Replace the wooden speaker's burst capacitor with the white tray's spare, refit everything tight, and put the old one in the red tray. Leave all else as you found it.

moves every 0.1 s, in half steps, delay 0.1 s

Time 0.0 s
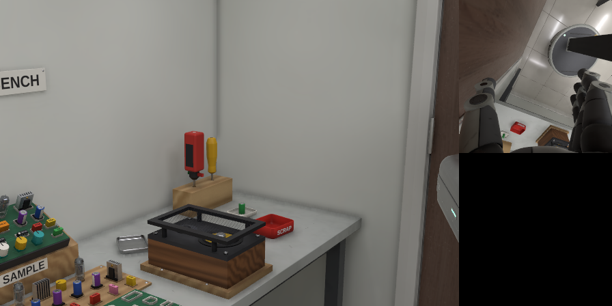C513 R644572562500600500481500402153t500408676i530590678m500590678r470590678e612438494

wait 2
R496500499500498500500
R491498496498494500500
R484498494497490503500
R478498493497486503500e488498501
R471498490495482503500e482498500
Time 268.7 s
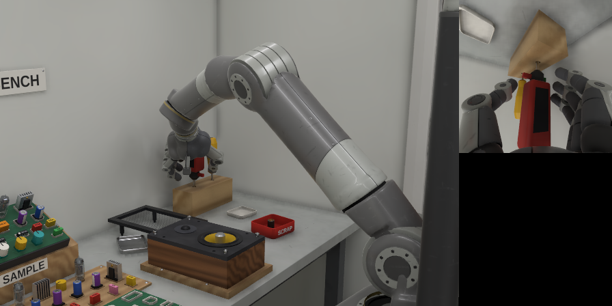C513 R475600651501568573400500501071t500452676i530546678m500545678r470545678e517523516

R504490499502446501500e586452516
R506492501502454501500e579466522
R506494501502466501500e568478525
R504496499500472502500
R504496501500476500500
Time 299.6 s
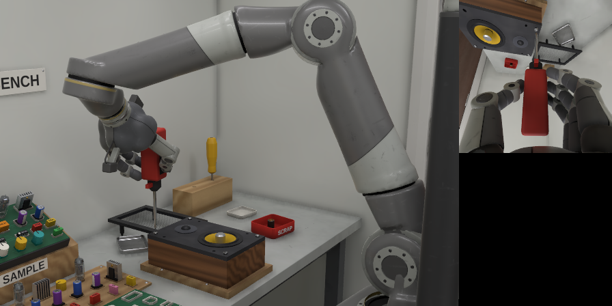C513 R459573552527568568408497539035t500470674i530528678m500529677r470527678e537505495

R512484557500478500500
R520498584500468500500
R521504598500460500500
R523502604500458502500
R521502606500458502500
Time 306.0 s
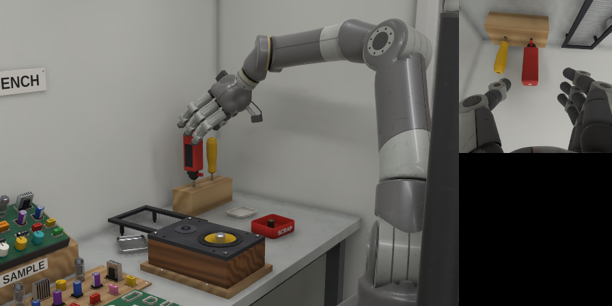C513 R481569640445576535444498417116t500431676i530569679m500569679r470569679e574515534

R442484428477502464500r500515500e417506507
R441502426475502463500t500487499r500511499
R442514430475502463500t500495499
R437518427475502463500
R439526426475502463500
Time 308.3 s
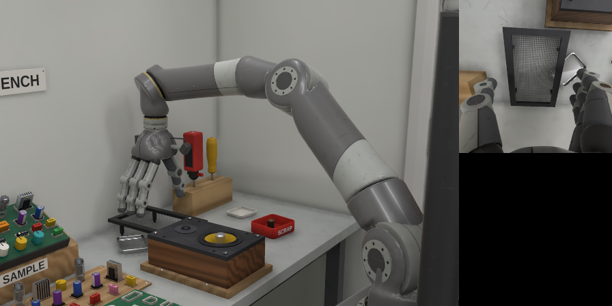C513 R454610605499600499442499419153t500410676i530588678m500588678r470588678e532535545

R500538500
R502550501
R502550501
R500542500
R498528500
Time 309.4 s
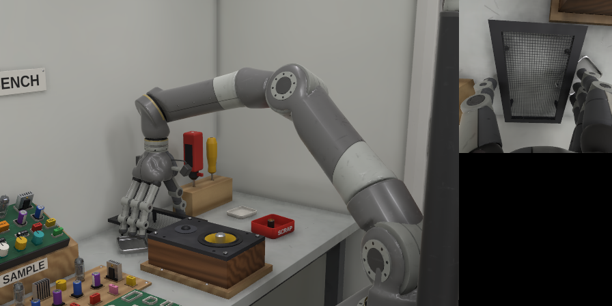C513 R454623605499600499442499419153t500410676i530588678m500588678r470588678e533538547

Ri500489500m500489500
Rt500510499i500490499m500490499r500490500
Rt500507502i500499500m500500501r500497501
Rt500521506i500491503m500492503r500488503
Rt500540506i500482504m500482504r500479504
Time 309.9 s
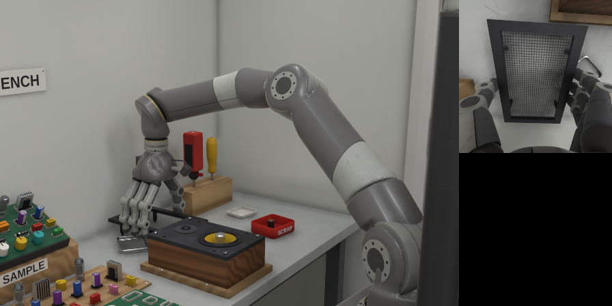C513 R454623605499600499442499419136t500419676i530579678m500579679r470578678e533538547

Rt500545503i500476504m500477503r500474503
Rt500547500i500474502m500474502r500471502
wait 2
R500500500i500475503
R500496500
R500492500
R500486500
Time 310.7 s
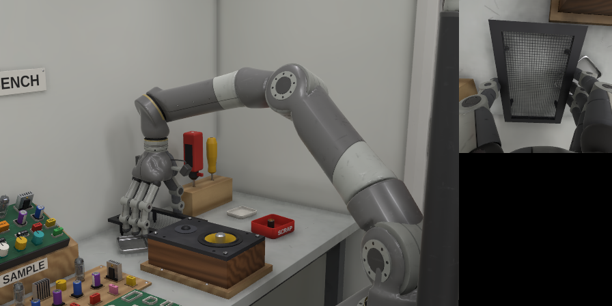C513 R454623605499600499442499419134t500420677i530577679m500577679r470577678e533537547

R500470500
R500452500
R501426498
R503406495
R510402483
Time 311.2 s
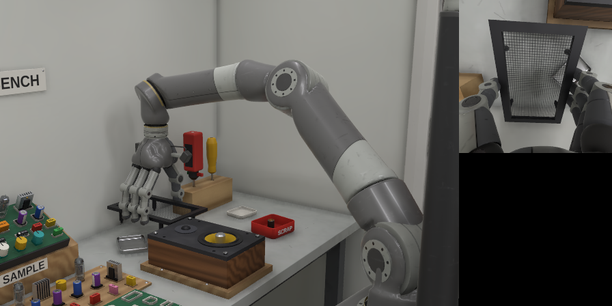C513 R454610605499600499442499419134t500420677i530577679m500577679r470577678e532534544

R521412466
R536438442
R545462423e563430452
R552486416e567432445
R553500413
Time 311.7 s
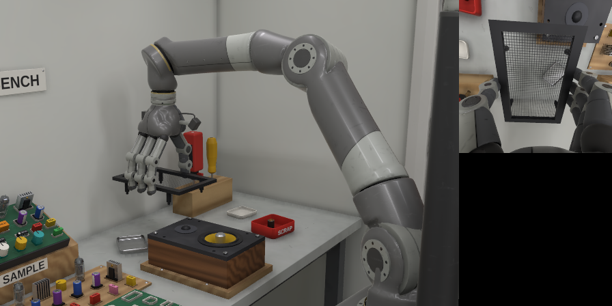C513 R463592591499600500442499419134t500420677i530577679m500577679r470577678e545517531

R553506411
R553506411
R553506411
R553506413
R551504414
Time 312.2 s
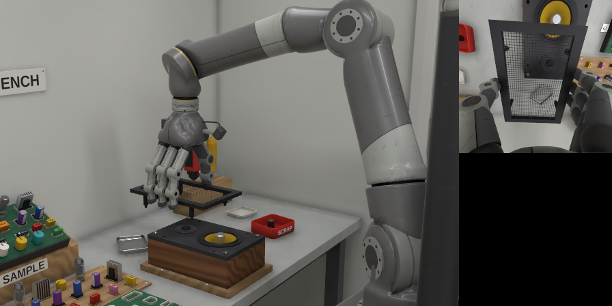C513 R477594567499600500442499419134t500420677i530577679m500577679r470577678e558503509

R547506421
R532520445
R518532471
R508528490
R501518498
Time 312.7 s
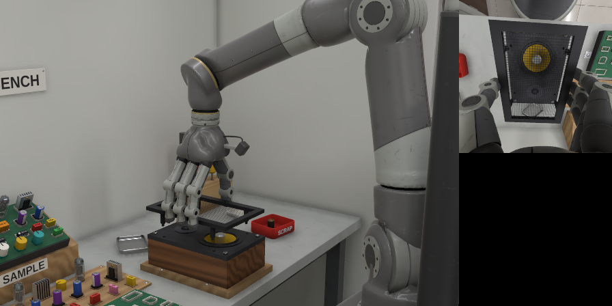C513 R486600551499600499442499419134t500420677i530577679m500577679r470577678e562499495

R500510498
R500506500
hold
hold
hold
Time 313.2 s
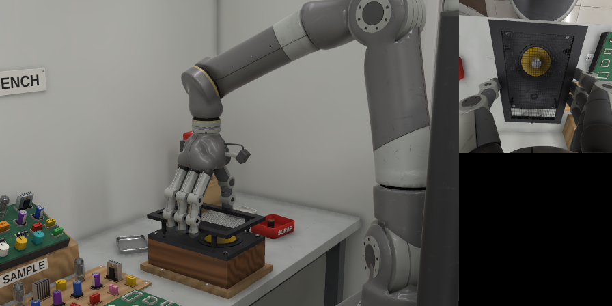C513 R486602551499600499442499419134t500420677i530577679m500577679r470577678e561499496

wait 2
R500502500500498500500
R500506500
R500508500
R500506500502500500500
R500504500
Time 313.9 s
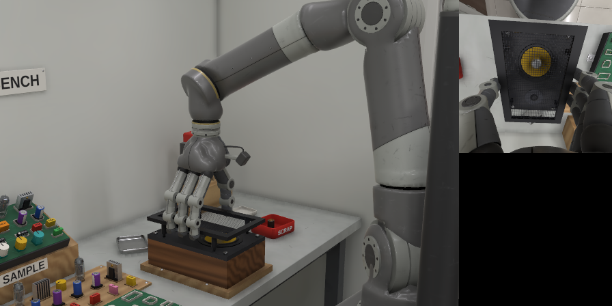C513 R486603551500600499442499418134t500420677i530577679m500577679r470577678e561499497

R500504500
R500506500
R500506500
hold
hold
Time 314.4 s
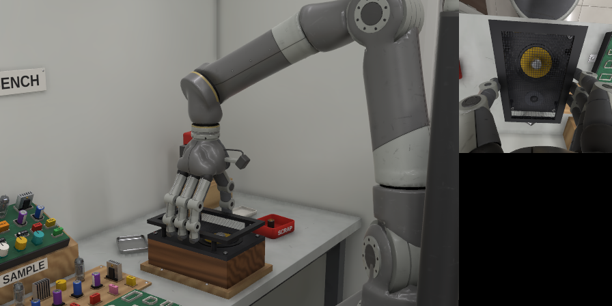C513 R486605551500600500442500418134t500420677i530577679m500577679r470577678e561499497

R500506500
R500510500
R500516500
R500522500
R500526500
R500528500
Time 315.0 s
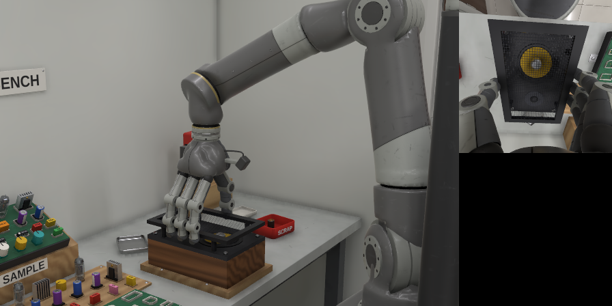C513 R486605551499600500442500418134t500420676i530577678m500577679r470577678e561499497

R500530500
R500526500
R500518500
R500510500
R500502500
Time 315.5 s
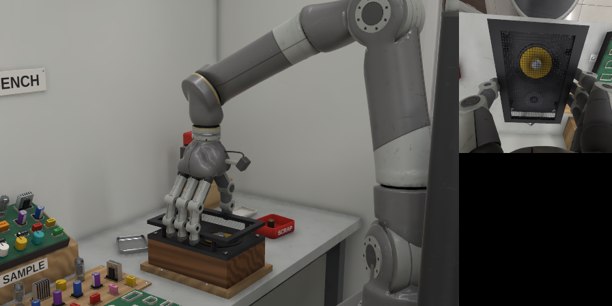C513 R486605551499600500442499418134t500420676i530577679m500577678r470577678e561499497

R500498500
R500496500
R500494500
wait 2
Rt500524503i500488502m500488502r500487502
Rt500501500i500500501m500500501r500500501
Rt500499500i500502500m500502500r500502500
Rt500497500i500502500m500502500r500502500
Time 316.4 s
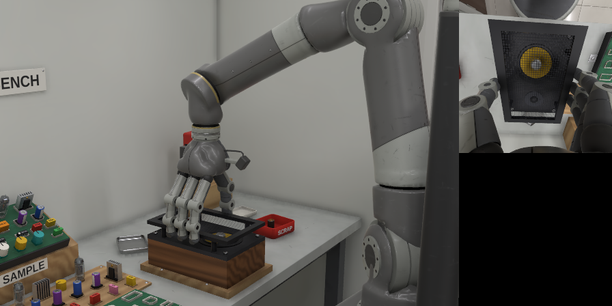C513 R486605551499600500442499418136t500419676i530578679m500578679r470578678e561499497

Rt500497500i500503500m500503500r500503500
R500500500t500493500i500508500m500508500r500508500
Rt500492500i500508500m500508500r500509500
Rt500495500i500505500m500505500r500506500
hold
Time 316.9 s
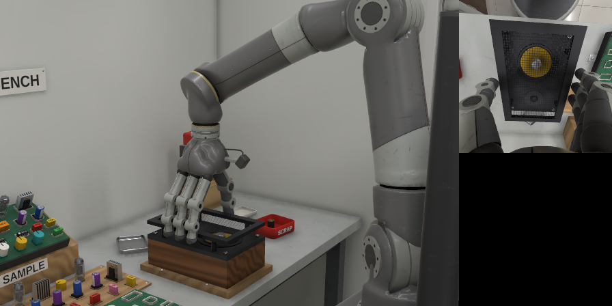C513 R486604551499600500442500418153t500410676i530587678m500587678r470588678e561499497

Rr500499501
R500490500
R500474500
R504452499
R509432496
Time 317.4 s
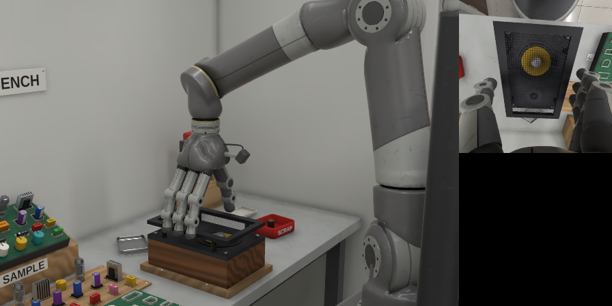C513 R487599551499600500443500418153t500410676i530588679m500588678r470587678e562499494

R520424487
R533426476
R542432469
R545440467
R537456473
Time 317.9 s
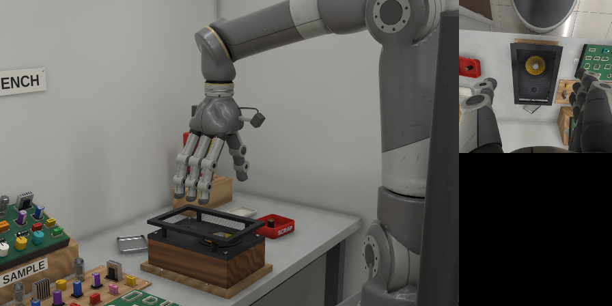C513 R495579544499600500443500418153t500410676i530588679m500588678r470587678e566497475

R523476484500502498500
R511490495
R506496499
hold
hold
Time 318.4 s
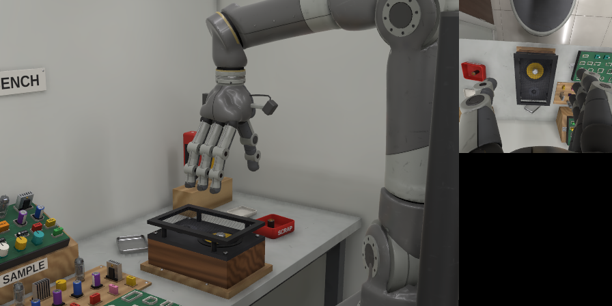C513 R499576542499600500442500419153t500410676i530588679m500588678r470587678e566498470

R500500500
hold
hold
hold
hold
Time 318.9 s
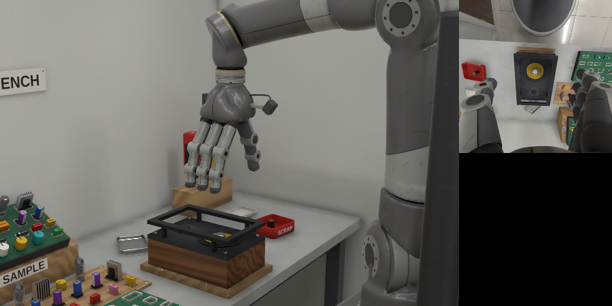C513 R499576542500600500442500419153t500410676i530588679m500588678r470587678e566498470

hold
hold
hold
hold
hold
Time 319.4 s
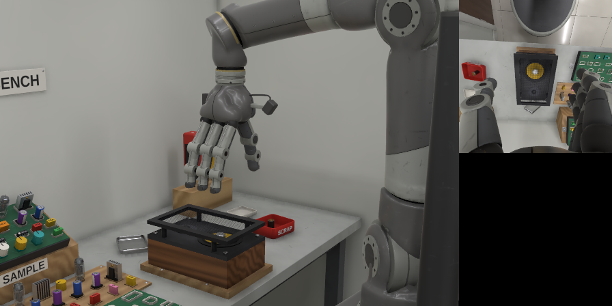C513 R499576542500600500442500419153t500410676i530588679m500588678r470587678e566498470

done
